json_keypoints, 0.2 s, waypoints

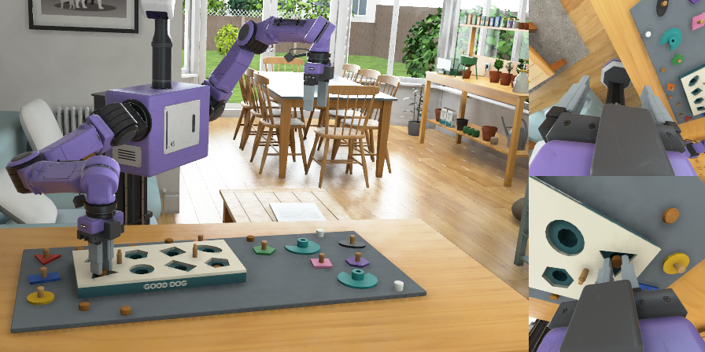R 329 -618 61, 0 0 -100, -11 -99 0, 19. L 530 94 367, 0 0 -100, 0 -100 0, 94. Base. Camera 1237 -1674 658, -42 87 -26, 89 45 5
{"right": {"points": [329.0, -617.7, 181.3, 331.0, -598.7, 61.3, 326.5, -637.8, 61.4]}, "left": {"points": [530.2, 94.4, 487.0, 530.3, 37.4, 367.0, 530.3, 151.4, 367.0]}, "base": [0.0, 0.0, 0.000]}

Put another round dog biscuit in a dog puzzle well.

{"right": {"points": [328.9, -617.5, 178.9, 331.9, -591.2, 58.7, 325.7, -645.1, 59.0]}, "left": {"points": [530.2, 94.6, 487.0, 530.3, 37.5, 367.0, 530.2, 151.5, 367.0]}}
